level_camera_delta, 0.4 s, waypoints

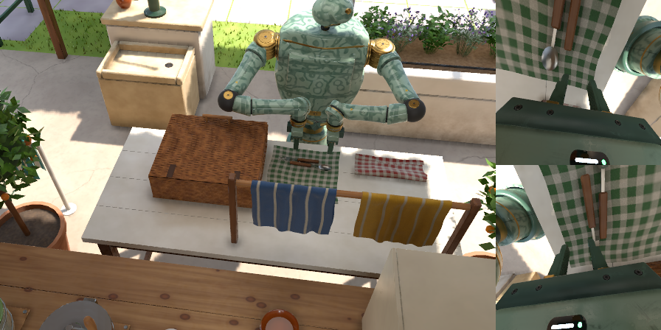R 209 1402 1437, 1 100 1, -15 1 -99, 36. L 354 1404 1412, 0 100 1, 14 -1 99, 36. Base. Camera 1474, 0 73 68, 100 0 0

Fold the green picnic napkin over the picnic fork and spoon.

R488526512499500500500 L481525514500500500500 B500500500
